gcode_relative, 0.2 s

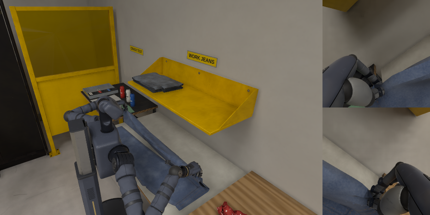R 482 -341 903, 45 9 -89, 87 16 46, 0, tips 16 34 125, 22 49 125, 8 49 126, -13 47 121, -27 49 110. L 346 575 947, 45 5 -89, -88 -10 -46, 0, tips 17 -41 124, 20 -55 127, 2 -47 125, -12 -47 122, -28 -49 109. Base. Camera -142 -1075 1832, 41 79 -45, 89 -46 1

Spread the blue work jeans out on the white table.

T1 G91 G1 X-17.2 Y-2.5 Z-9.4 A-0.2 B-1.4 C1.3 S0.0
T2 G91 G1 X-23.5 Y-2.9 Z-14.0 A0.2 B-1.7 C0.1 S0.0
